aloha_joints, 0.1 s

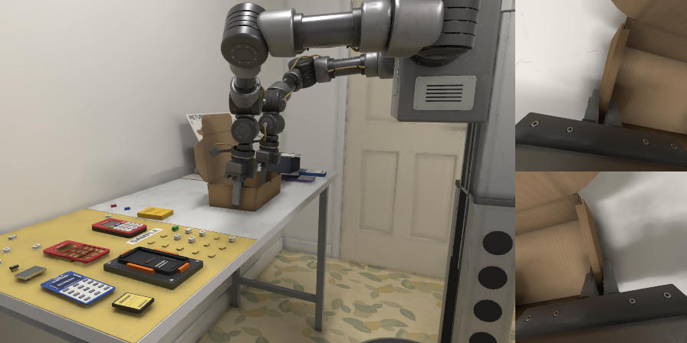R joints 88 11 -117 90 -62 -10 -8, 537 -103 32, 14 -1 -99, -5 -100 0, 9. L joints 92 11 -125 90 -53 -6 -13, 547 122 30, 14 -1 -99, -5 -100 0, 9. Torso joints 783. Base. Camera 186 1013 308, 31 -93 -20, -95 -32 0
[1.607, 0.187, -2.185, 1.575, -0.932, -0.100, -0.234, 0.08, 1.537, 0.184, -2.040, 1.568, -1.076, -0.170, -0.137, 0.08, 0.783, 0.000, 0.000, 0.000]

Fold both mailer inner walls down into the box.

[1.599, 0.155, -2.179, 1.515, -0.936, -0.074, -0.243, 0.04, 1.535, 0.203, -2.050, 1.530, -1.054, -0.152, -0.205, 0.06, 0.783, 0.000, 0.000, 0.000]
